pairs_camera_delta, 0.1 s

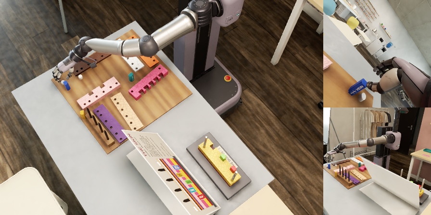R -449 -131 1729, -30 62 73, -76 31 -57, 30, tips 12 18 104, 18 61 105, 3 61 105, -11 61 103. Base. Camera 1576, -2 -45 -90

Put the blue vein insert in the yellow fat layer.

position x=+1 y=+4 z=+7 rotation rx=+0.0 ry=+0.3 rz=+0.4 grip=-1 thumb thumb_x=+0 thumb_y=+0 thumb_z=+0 index index_x=+0 index_y=+0 index_z=+0 middle middle_x=+0 middle_y=+0 middle_z=+0 ring ring_x=+0 ring_y=+0 ring_z=+0 | base forward=+0 left=+0 turn_left=+0.0
